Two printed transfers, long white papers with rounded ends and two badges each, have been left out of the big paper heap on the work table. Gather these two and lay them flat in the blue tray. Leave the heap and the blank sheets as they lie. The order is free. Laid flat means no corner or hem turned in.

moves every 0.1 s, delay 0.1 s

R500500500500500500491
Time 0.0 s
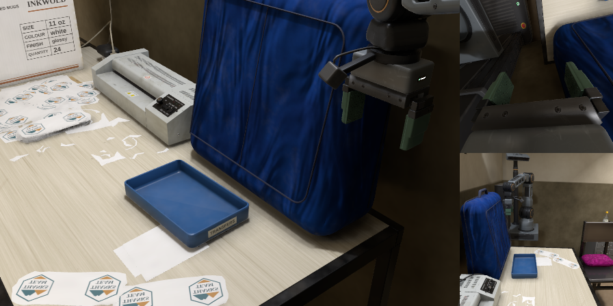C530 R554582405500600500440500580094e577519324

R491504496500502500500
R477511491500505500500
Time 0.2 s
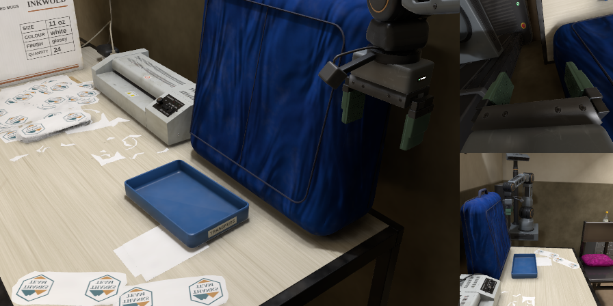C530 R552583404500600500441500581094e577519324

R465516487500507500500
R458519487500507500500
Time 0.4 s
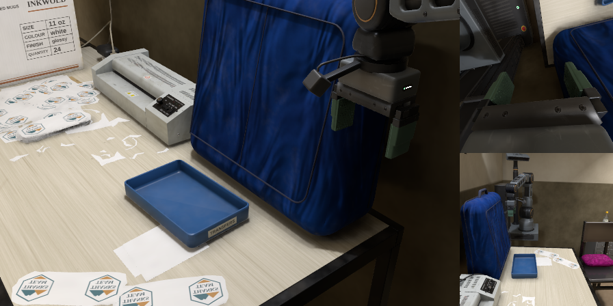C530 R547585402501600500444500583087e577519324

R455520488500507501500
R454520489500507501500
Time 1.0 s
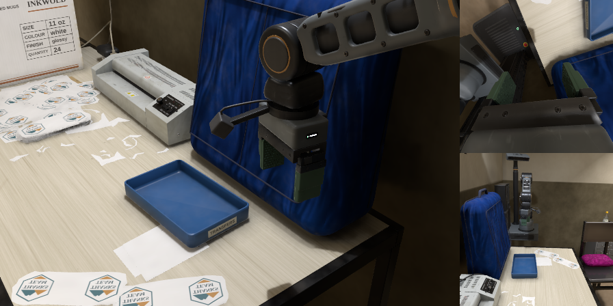C530 R515600395501600500459500591085e568519336

R452521496500508501500
R452521497500507501500
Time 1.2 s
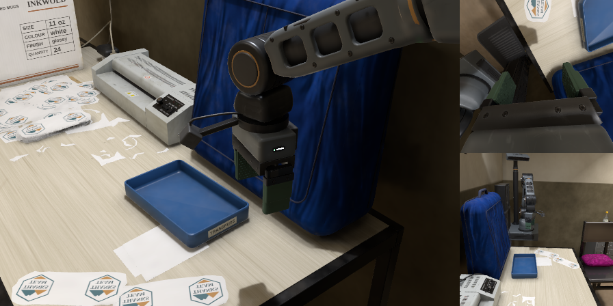C530 R505604394501600500465500593085e562521341

R452520499500507501500
R452520499500507501500
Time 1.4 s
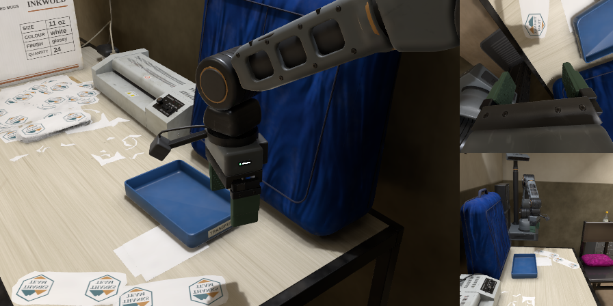C530 R497608393501600500468501595085e559522343

R452521499500507501500
R452521500500507501500
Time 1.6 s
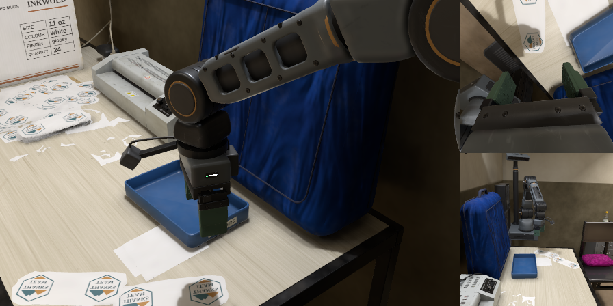C530 R487612393500600500473500596085e551525347

R452521501500508500500
R452521501500508500500
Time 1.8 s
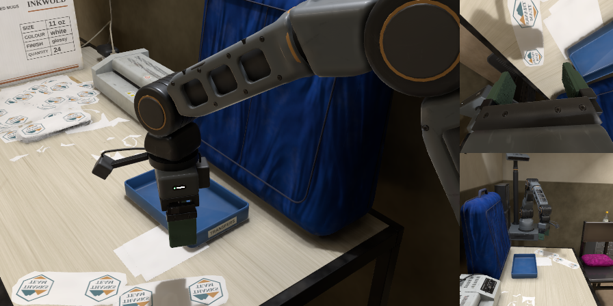C530 R474618393501600500480500598085e539532352

R452521501500507501500
R452521501500507501500
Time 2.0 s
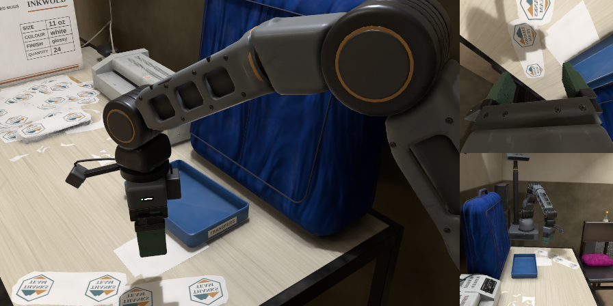C530 R463622392501600500486500599085e531538354

R453522500500507501500
R453522500501507501500
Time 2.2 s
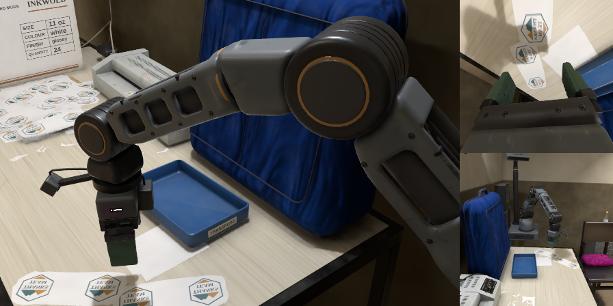C530 R453627392501600500491501600085e523545356

R456521500501507501500
R460520500500507501500
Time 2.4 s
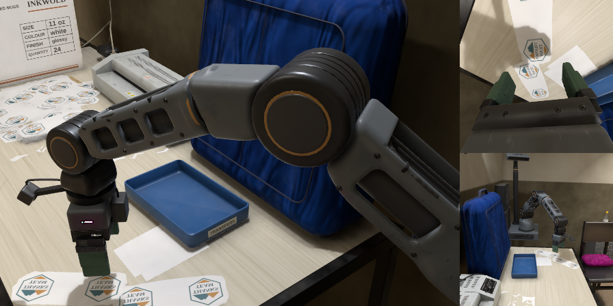C530 R443632392500600500496500600085e516554357

R472514499500506501500
R488506500
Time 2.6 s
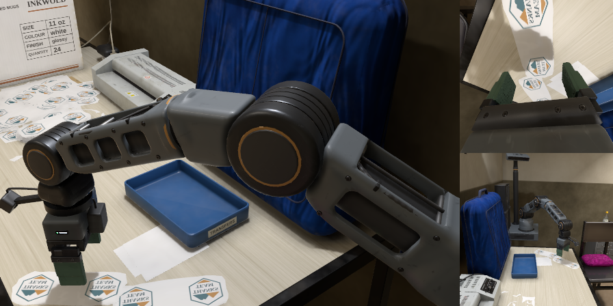C530 R437635391500600500501500600085e511562358

hold
hold
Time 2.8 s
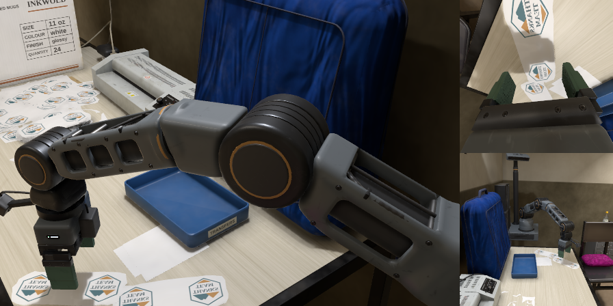C530 R436635391500600500502500600085e511563358

R498502501
R493512502
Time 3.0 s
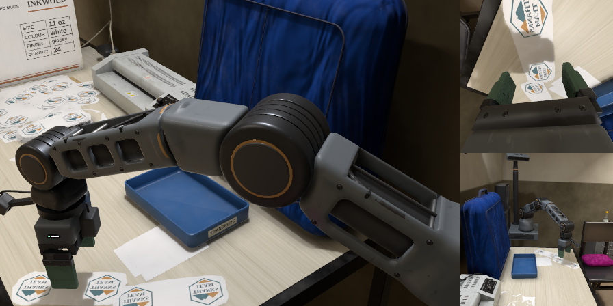C530 R436636392500600500502500600085e511563358

R487522503
R488527502
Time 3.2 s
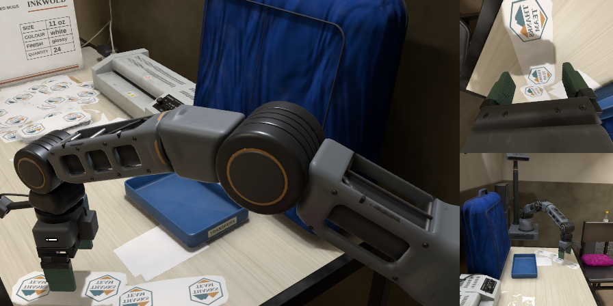C530 R434639392500600500502500600085e510565358

R493524501
R498518500500501500500
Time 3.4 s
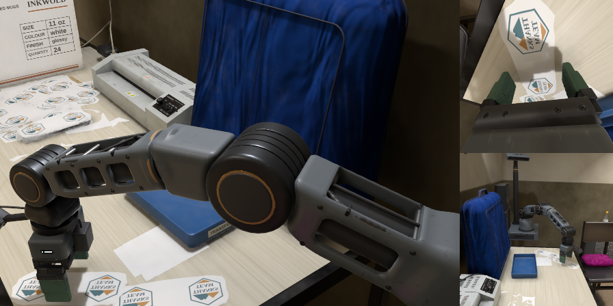C530 R432645392500600500502500600085e508572359

R499513500
R500507500500500500500
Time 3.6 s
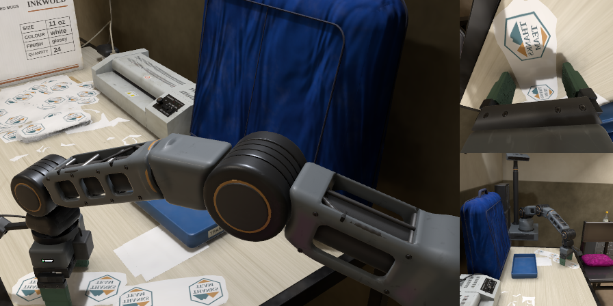C530 R432648392500600500502500600085e507575360

hold
hold
R500502500500500500479
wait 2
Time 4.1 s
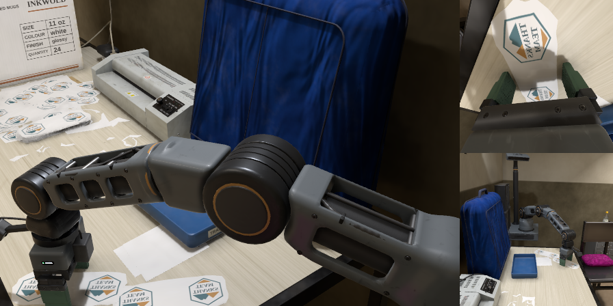C530 R431649393500600500502500600085e506576360

hold
hold
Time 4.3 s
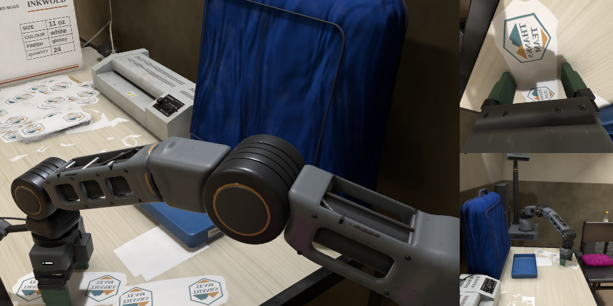C530 R431649393500600500502500600073e506576360

hold
hold
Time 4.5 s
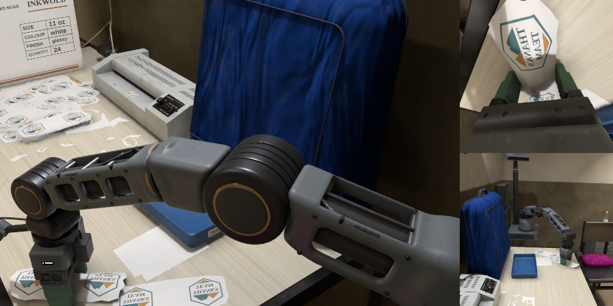C530 R431649392500600500502500600064e506576360

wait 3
R501492501
R502481502500501500500
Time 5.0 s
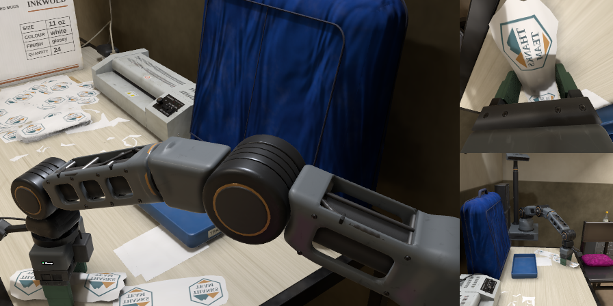C530 R431649392500600500502500600064e506576360

R507469508500507500500
R513466517500513500500
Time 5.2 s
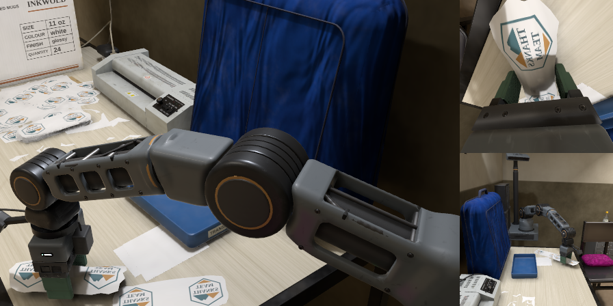C530 R433642394500600500507500600064e508572360

R522472528500515500500
R529481536500515500500
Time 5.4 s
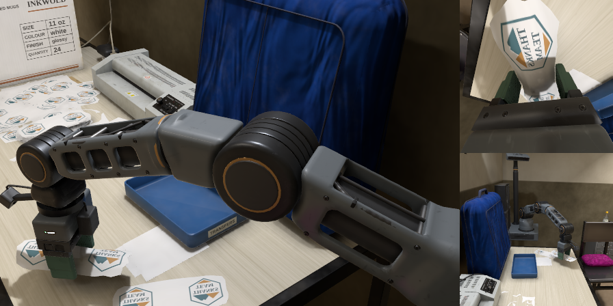C530 R435636398500600500515500599064e509569361

R532489539500515500500
R533494541500516500500
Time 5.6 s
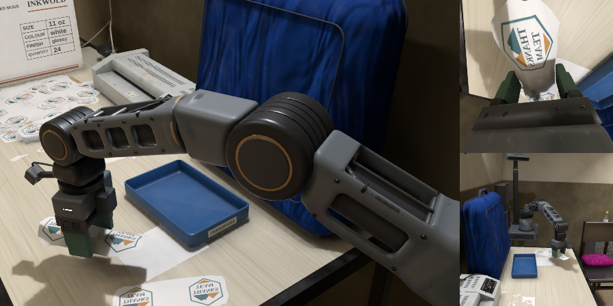C530 R444632409500600500529500596064e515563366

R533497541500516500500
R532499541500515500500
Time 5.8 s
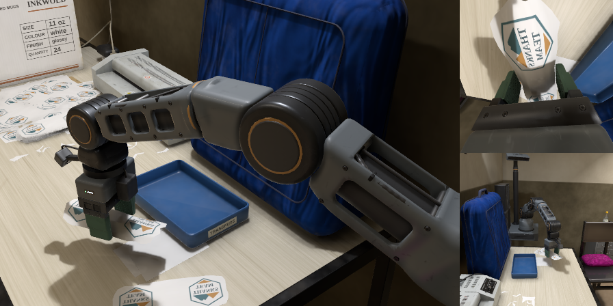C530 R451632418499600500541500591064e519561370

R533501541500515499500
R533502541500516499500
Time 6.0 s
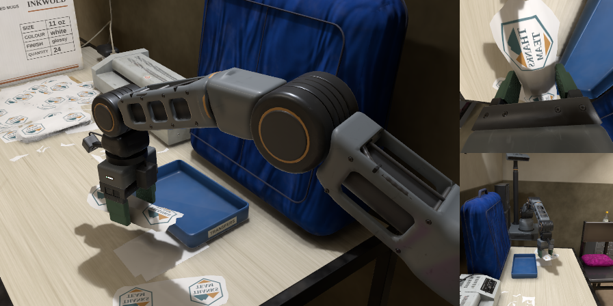C530 R456632425500600500549500587064e520561372

R533503541500516500500
R532504540500515500500
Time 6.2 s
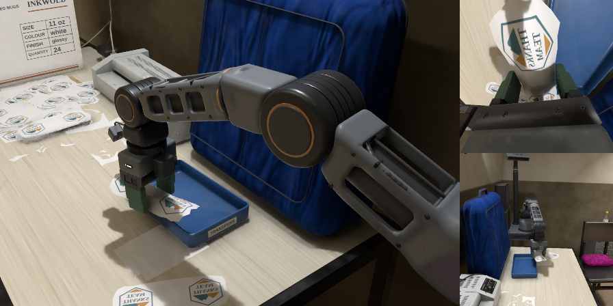C530 R464632434500600500559500581064e523562376

R529504537500515500500
R525505531500515500500
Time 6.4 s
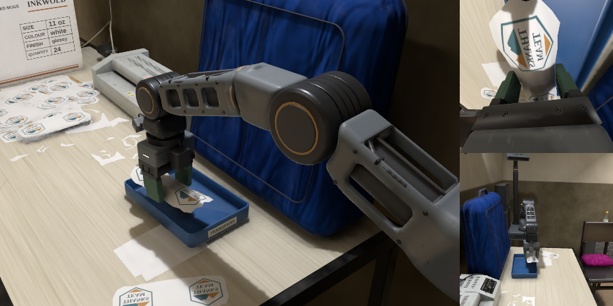C530 R472633444500600499570500571064e528566383

R514503518501509500500
hold
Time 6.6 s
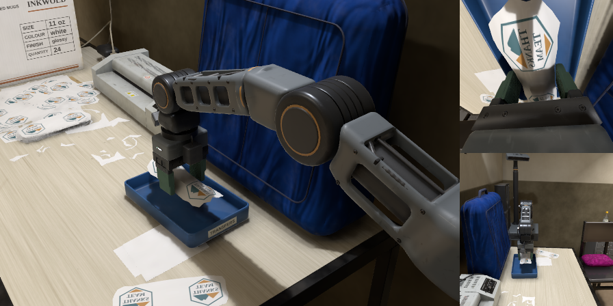C530 R476634449500600500576500565064e529568385

R500500500
hold
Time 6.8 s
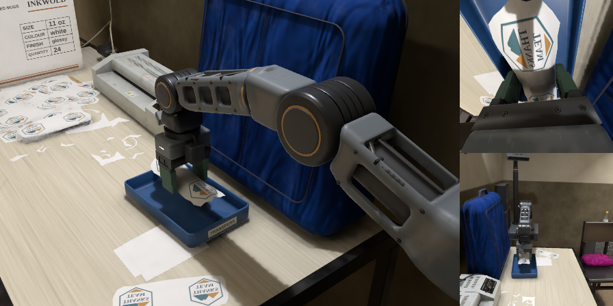C530 R476634449500600500576500565064e529567385

R500502500
R499511499
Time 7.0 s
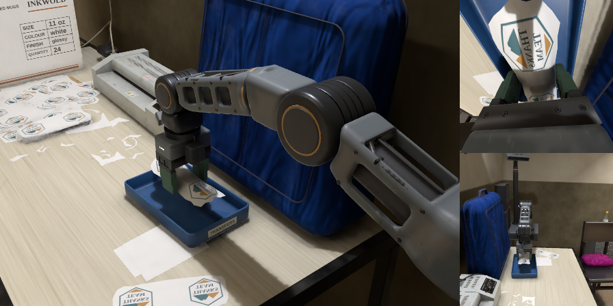C530 R476635449500600500576500566064e529567385

R499521499
R499524500
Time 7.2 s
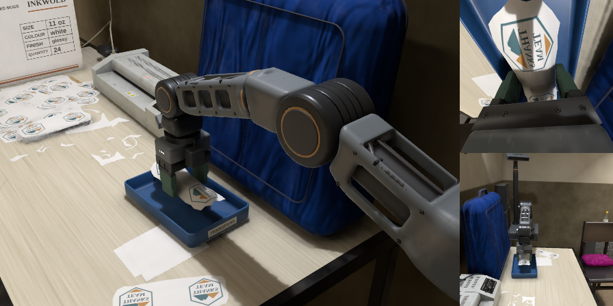C530 R476638449500600500576500566064e529568385

R499521500
R500516500
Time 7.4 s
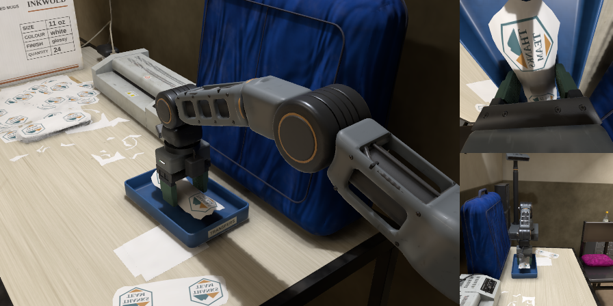C530 R475643449500600500575500566064e528570386

R500512499500500500521
R500506500
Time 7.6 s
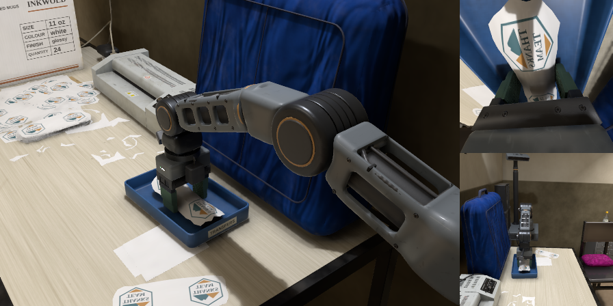C530 R475647449500600500575500566064e528572386

R500502500
hold
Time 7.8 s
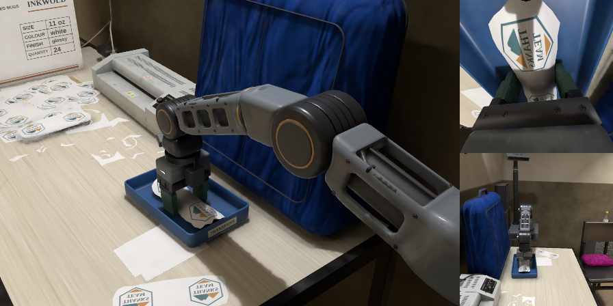C530 R475647449500600500575500566064e528573386

hold
hold
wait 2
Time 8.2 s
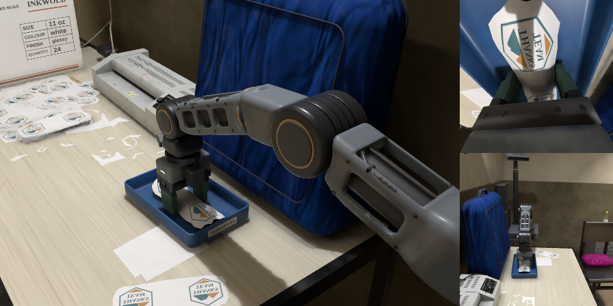C530 R475647449500600500575500566064e528573386

hold
hold
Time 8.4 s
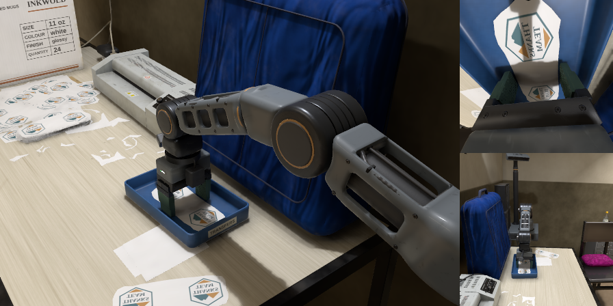C530 R475647449500600500575500566082e528573386

hold
hold
R500482499
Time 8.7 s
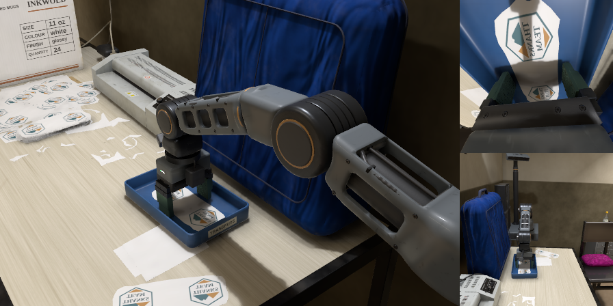C530 R475647449500600500575500566085e528573386

R500465496500498500500
R502463484500492500500
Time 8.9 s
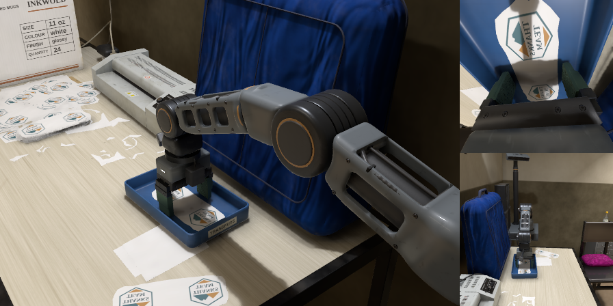C530 R475644449500600500576500566085e528571386

R503474471500485500500
R503484463500481500500
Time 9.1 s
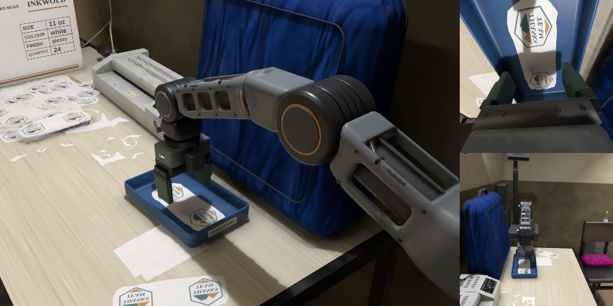C530 R476635444500600500570500572085e530559381

R504492460499481500500
R504497459499481500500
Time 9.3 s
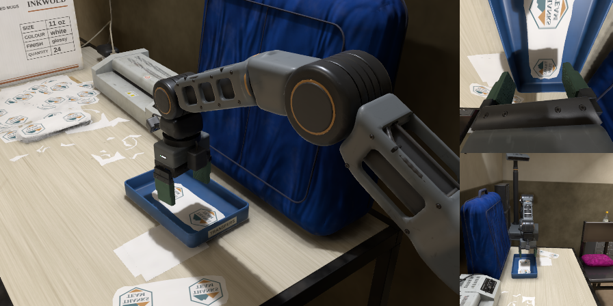C530 R476632438500600501561500579085e531555378

R504498457500481500500
R504500457500481499500
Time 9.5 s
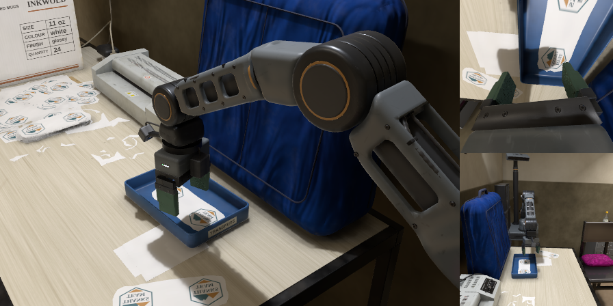C530 R477631429499600500549500587085e533548373

R504502459500481499500
R504503459500481500500
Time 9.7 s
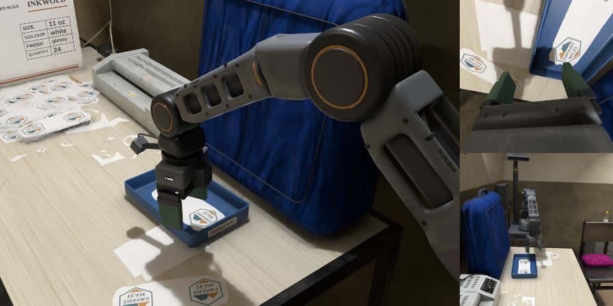C530 R478631419500600500536500593085e534543368

R504503458499481500500
R504504458499481500500
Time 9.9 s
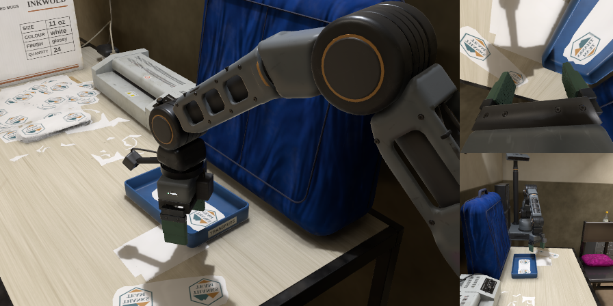C530 R480632408500600501518499598085e536537361

R504506459500481500500
R503506464500481500500
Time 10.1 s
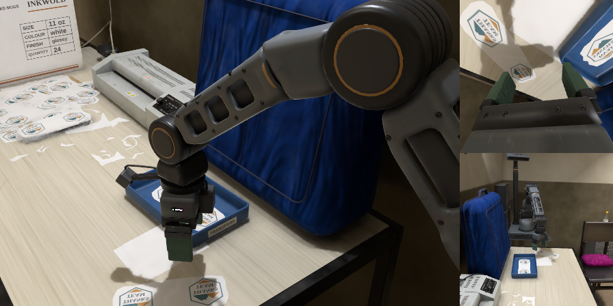C530 R480633399500600500504500600085e537534356

R503505470500482500500
R502503483499489500500
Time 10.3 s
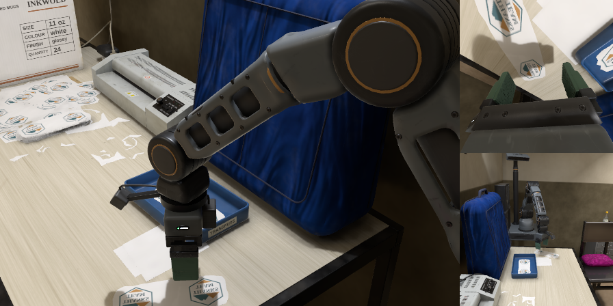C530 R481634393500600501492499600085e538533355

hold
hold
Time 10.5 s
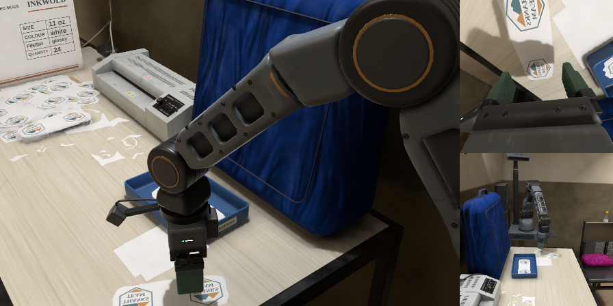C530 R482635388499600500483500598085e538532353

hold
R494513500
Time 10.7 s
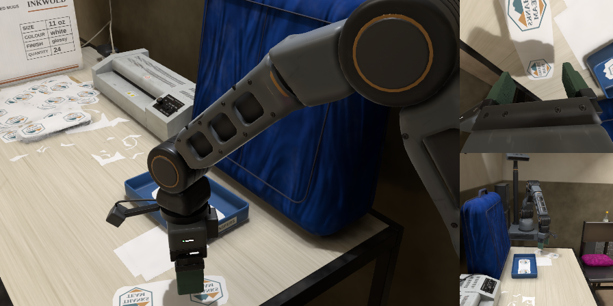C530 R482635389500600500483500598085e538532353

R488525500
R489529500
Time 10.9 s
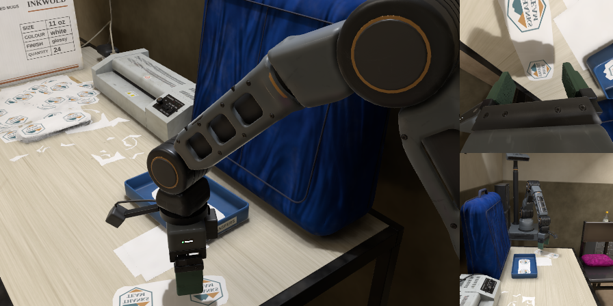C530 R481637389499600500483500599085e537533354

R495525500
R498519500
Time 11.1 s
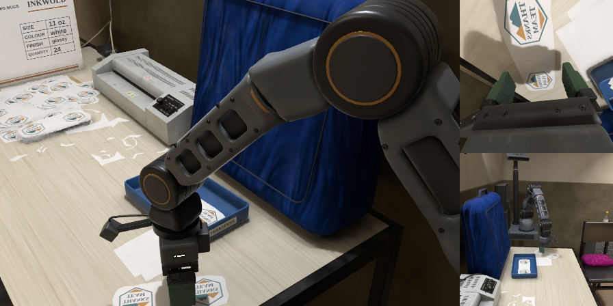C530 R478645389500600499483501599085e531538356

R499513500
R500507500
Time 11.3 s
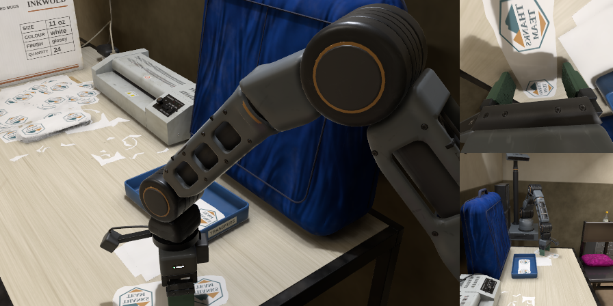C530 R478648389500600499483501599085e530539357

R500505499500500500479
hold
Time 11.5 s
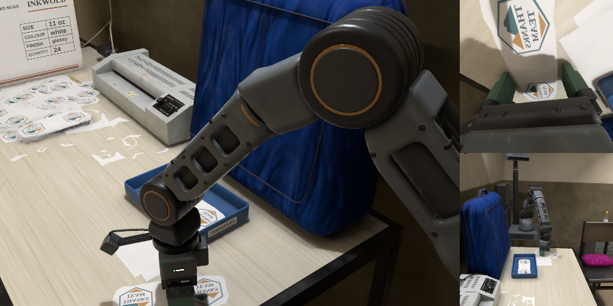C530 R478649389500600500483500599084e530539357

hold
hold
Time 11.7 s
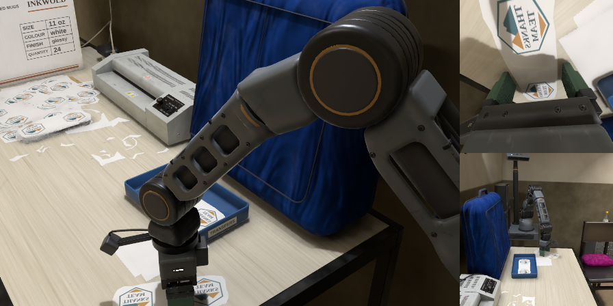C530 R478649389500600500483500599085e530540357

hold
R500505500500500500500
